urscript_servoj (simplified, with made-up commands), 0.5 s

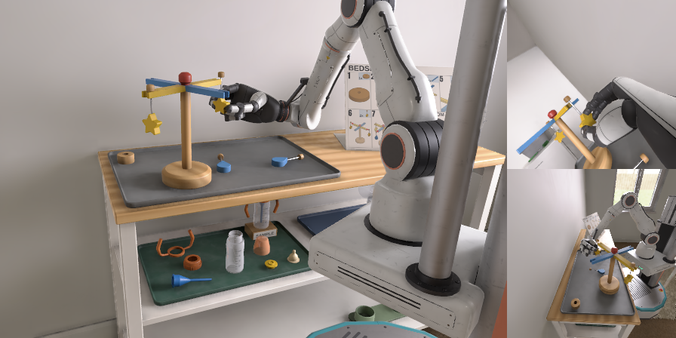R joints 27 33 112 53 122 -112, 607 47 179, -16 99 -1, 95 15 28, 22, tips 21 40 177, 34 82 179, 9 85 178, -15 61 79, -31 59 72. Torso joints 325. Camera -208 819 431, 62 -69 -36, -73 -68 4
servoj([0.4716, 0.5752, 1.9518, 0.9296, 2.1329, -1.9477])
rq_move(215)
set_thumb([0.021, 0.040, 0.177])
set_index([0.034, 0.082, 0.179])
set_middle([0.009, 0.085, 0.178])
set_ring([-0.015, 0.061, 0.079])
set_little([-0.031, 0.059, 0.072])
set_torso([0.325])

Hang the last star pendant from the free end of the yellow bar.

servoj([0.4470, 0.5456, 2.0002, 0.9721, 2.0969, -1.9353])
rq_move(243)
set_thumb([0.024, 0.053, 0.174])
set_index([0.031, 0.069, 0.175])
set_middle([0.009, 0.084, 0.177])
